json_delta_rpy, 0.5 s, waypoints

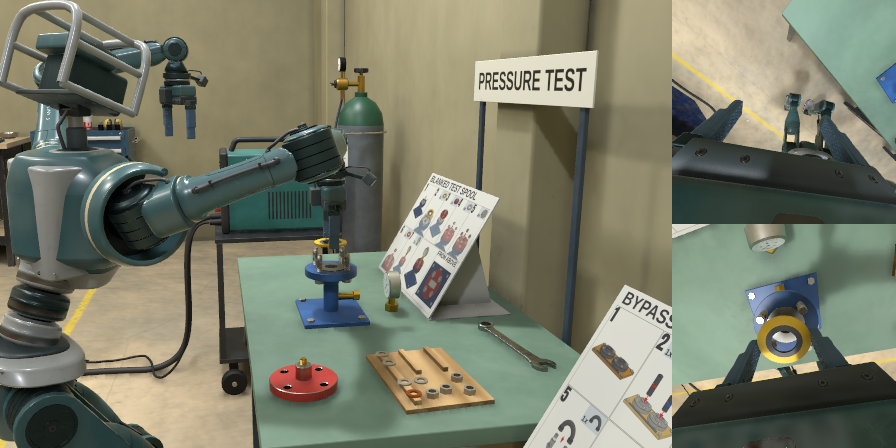R 484 -213 172, 1 1 -100, -50 -86 -1, 69. L 390 284 378, 0 0 -100, 0 -100 0, 110. Base. Camera -412 -1280 499, 64 74 -21, 76 -65 0

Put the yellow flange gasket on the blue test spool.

{"right": {"position": {"x": -0.1, "y": -3.3, "z": -10.2}, "rotation": {"roll": -0.1, "pitch": 0.0, "yaw": -0.1}, "grip": 0.57}, "left": {"position": {"x": 0.0, "y": 0.1, "z": 0.0}}, "base": {"forward": -0.1, "left": -0.1, "turn_left": 0.0}}
